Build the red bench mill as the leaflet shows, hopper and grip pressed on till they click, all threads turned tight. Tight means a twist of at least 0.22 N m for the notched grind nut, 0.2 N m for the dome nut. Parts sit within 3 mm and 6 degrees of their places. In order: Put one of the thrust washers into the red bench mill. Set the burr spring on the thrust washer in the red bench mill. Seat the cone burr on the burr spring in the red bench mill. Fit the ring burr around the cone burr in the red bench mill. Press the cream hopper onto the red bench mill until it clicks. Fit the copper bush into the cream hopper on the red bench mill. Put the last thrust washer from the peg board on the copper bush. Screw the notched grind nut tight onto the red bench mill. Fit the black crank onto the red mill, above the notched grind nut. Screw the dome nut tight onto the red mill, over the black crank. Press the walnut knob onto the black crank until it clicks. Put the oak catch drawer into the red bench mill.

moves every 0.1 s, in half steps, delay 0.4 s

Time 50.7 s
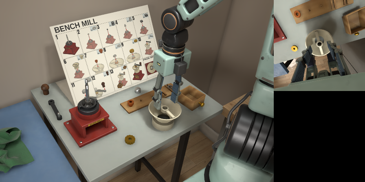C538 R530641422500600500585500552057e573512374

R499530502500502500500
R500528500
R500520500500500500500
R500510500
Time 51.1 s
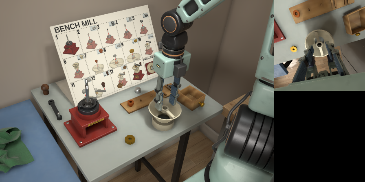C538 R530643422500600500585500552040e574512375

hold
hold
hold
R500500500500500500477
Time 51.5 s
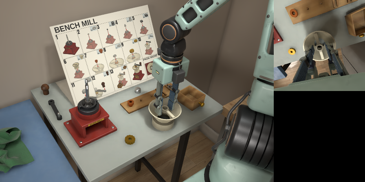C538 R530648423500600500585500552040e574515381

hold
hold
hold
hold
hold
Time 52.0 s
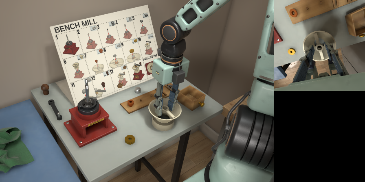C538 R530649423500600500585500552037e574515381

R500494500
R500482500500500500490
R500460500
R500434500
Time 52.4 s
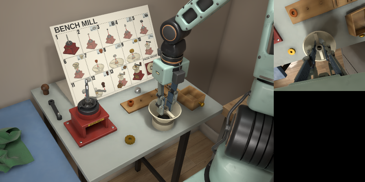C538 R530649423500600500585500552025e574515381

R498412499500498500500
R494402500500496500500
R479406499500484500500e473474434
R457414496498468499500e470484456
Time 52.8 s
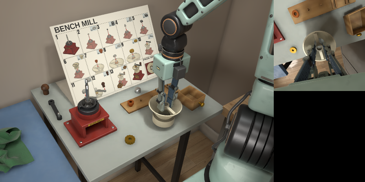C538 R530642423500600500585500552025e574513377

R433426492498452499500
R419442490500440500500
R413450490500434500500
R411454489499434502500
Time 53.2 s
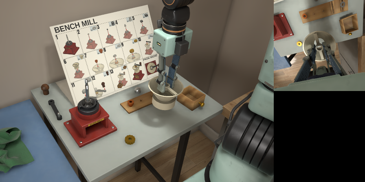C538 R526622422500600500580500560025e571507362

R411454489499434502500e497518554
R411452489499432502500e487520559
R409452489499432502500e479524563
R411454489499434502500e470528564
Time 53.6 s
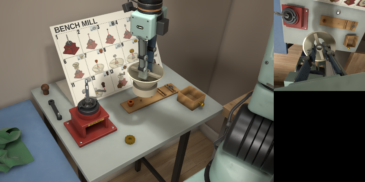C538 R508609420501600500546500589025e569508364

R411454489499434502500e459532560
R413454490499436502500
R425462490500444500500
R441474493502456501500
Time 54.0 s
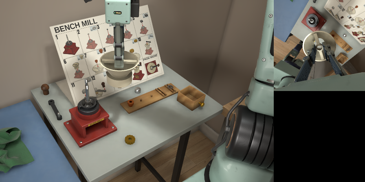C538 R489598417501600500495500600025e567512377

R461496496501472503500
R480524497499484502500
R492550499
R498564499
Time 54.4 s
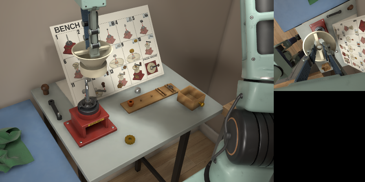C538 R471590415501600500451501587025e556519389

R501568498
R501570498
R501570498
R500568500e496512513
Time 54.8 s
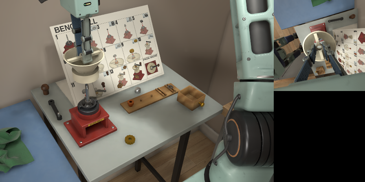C538 R467597414500600500442500582025e552523394

R501558498
R503540499
R502520501
R500506500
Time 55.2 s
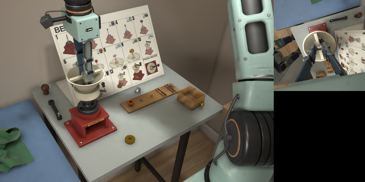C538 R467613414501600500443500582025e552527398

R500502500
hold
hold
hold
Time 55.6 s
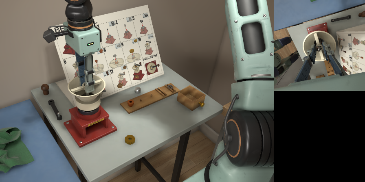C538 R467621414500600500443500582025e551529400

R500500500500498500500
R500506500500496500500
R499510497
R501510498
R500510500
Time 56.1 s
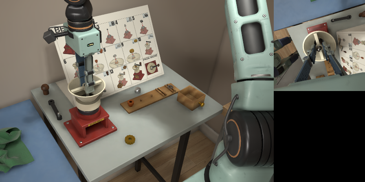C538 R467621414500600500443500582025e551529400

R500510500
R500510500
R500510500
R500506500
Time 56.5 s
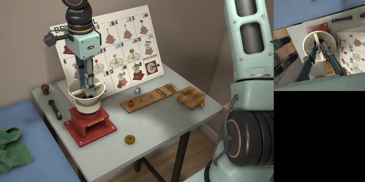C538 R467623414500600500441500581025e550530401

hold
hold
R500502500500500500510
R500502500500500500507
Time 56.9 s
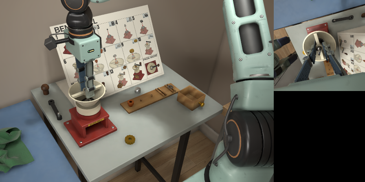C538 R467626414500600500441500581025e550531402

R500500500
hold
R500498500
R500490500
R502480501
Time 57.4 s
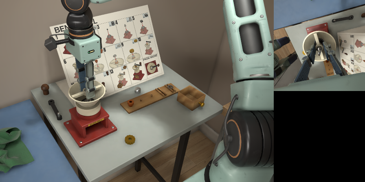C538 R467626414500600500441500581032e550530402

R502476501
R502478501
R500486500
hold
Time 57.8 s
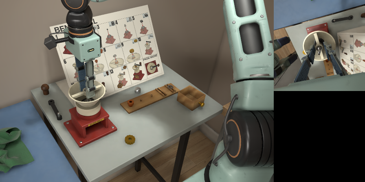C538 R467624414500600500441500581032e550530401

hold
hold
R500500500500500500482
hold
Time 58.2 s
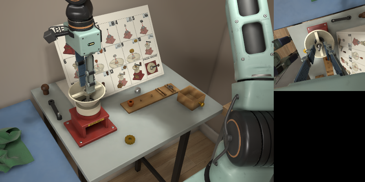C538 R467620414500600500441500581032e551529400

hold
hold
hold
hold
R502502501
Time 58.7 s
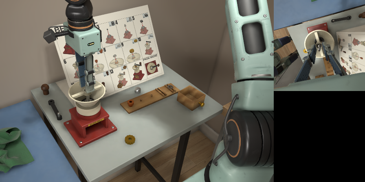C538 R467620414500600500441500581020e551529400

R501506503
R499510502
R498510499
R501508498
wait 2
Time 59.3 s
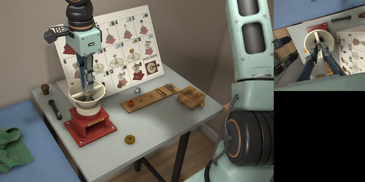C538 R467621414500600500441500581014e551529400

R500504500
hold
R500510500
R500520500
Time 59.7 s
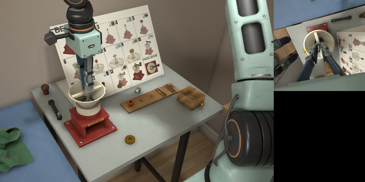C538 R467622414500600500441500581014e551529401

R500530500
R500540500
R500544500
hold
R500538500
R500528500
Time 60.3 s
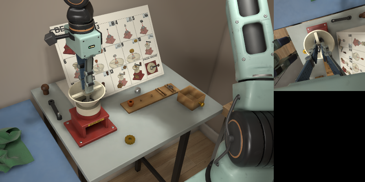C538 R467622414500600501441499581014e551530401

R500518500
R500508500
R500502500
Re497494495
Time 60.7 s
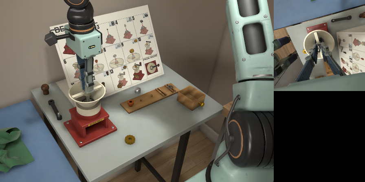C538 R467622414500600500441499581014e551530401

hold
hold
R500490500500500500522
R500474500
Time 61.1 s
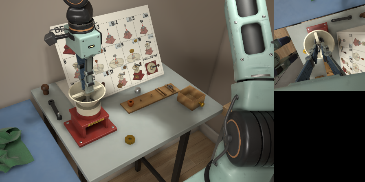C538 R467622414500600500441500581014e551530401

R498454499
R500446500
R505458504
R513480511
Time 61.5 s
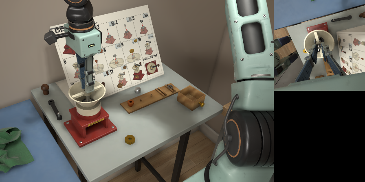C538 R467621414500600500441500581021e551529400

R530504525
R544522538
R559532551500502500500
R569538559e546506509
